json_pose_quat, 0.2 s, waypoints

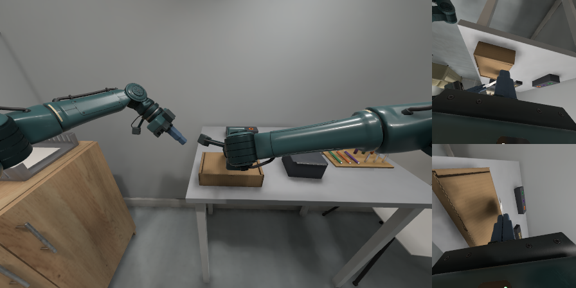R 560 24 132, 83 11 -55, 54 5 84, 0. L 592 205 130, 9 -64 -76, 99 14 0, 0. Base. Camera 118 13 418, 84 12 -52, 15 -99 0
{"right": {"position": [0.560, 0.024, 0.132], "rotation": [0.310, 0.588, 0.653, 0.362], "gripper": 0.000}, "left": {"position": [0.592, 0.205, 0.130], "rotation": [0.259, 0.616, 0.709, -0.228], "gripper": 0.000}, "base": [0.000, 0.000, 0.000]}

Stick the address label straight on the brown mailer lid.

{"right": {"position": [0.560, 0.024, 0.122]}, "left": {"position": [0.596, 0.174, 0.122], "rotation": [0.258, 0.616, 0.708, -0.228]}}
